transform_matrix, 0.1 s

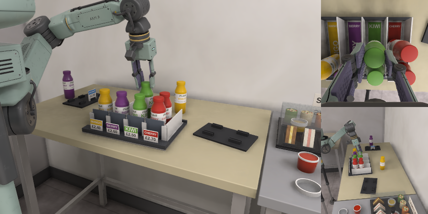R 603 -184 1028, 26 1 -97, 5 -100 0, 34. Base. Camera -127 -595 1241, 85 41 -34, 44 -90 1
matrix: 0.964 0.046 0.260 0.603 0.044 -0.999 0.013 -0.184 0.261 -0.001 -0.965 1.028; gripper: 0.034
base: 0.000 0.000 0.000

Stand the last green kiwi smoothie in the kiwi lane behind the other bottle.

matrix: 0.965 0.038 0.260 0.604 0.037 -0.999 0.010 -0.185 0.260 0.000 -0.966 1.008; gripper: 0.028
